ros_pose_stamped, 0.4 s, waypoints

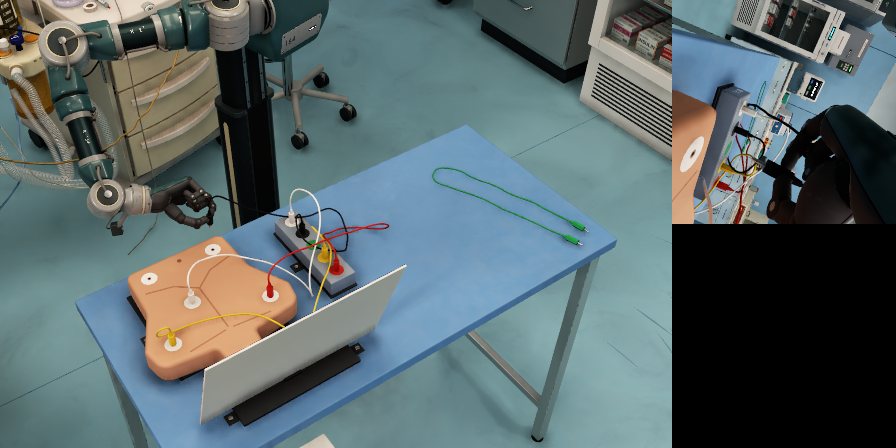R 252 -431 143, 90 29 -34, -31 95 0, 0, tips 18 36 107, 18 58 108, 7 45 63, -10 43 56, -23 42 51. Base. Camera 1289 -1212 1340, -48 54 -69, 76 66 -1
pose: {position: {x: 0.2522, y: -0.4307, z: 0.1429}, orientation: {x: -0.129, y: 0.808, z: 0.089, w: 0.568}}
gripper: {position: 0.0001}
thumb: {thumb_x: 0.0178, thumb_y: 0.0362, thumb_z: 0.1065}
index: {index_x: 0.0182, index_y: 0.0577, index_z: 0.1085}
middle: {middle_x: 0.0067, middle_y: 0.0448, middle_z: 0.0627}
ring: {ring_x: -0.0099, ring_y: 0.0433, ring_z: 0.0558}
little: {little_x: -0.0225, little_y: 0.0424, little_z: 0.0509}
base: {forward: 0.0000, left: 0.0000, turn_left: 0.000}

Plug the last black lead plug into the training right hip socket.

pose: {position: {x: 0.2532, y: -0.4338, z: 0.1422}, orientation: {x: -0.125, y: 0.809, z: 0.085, w: 0.568}}
gripper: {position: 0.0000}
thumb: {thumb_x: 0.0188, thumb_y: 0.0482, thumb_z: 0.1005}
index: {index_x: 0.0202, index_y: 0.0457, index_z: 0.1015}
middle: {middle_x: 0.0067, middle_y: 0.0450, middle_z: 0.0625}
ring: {ring_x: -0.0106, ring_y: 0.0429, ring_z: 0.0550}
little: {little_x: -0.0217, little_y: 0.0424, little_z: 0.0504}
base: {forward: 0.0000, left: -0.0001, turn_left: -0.001}
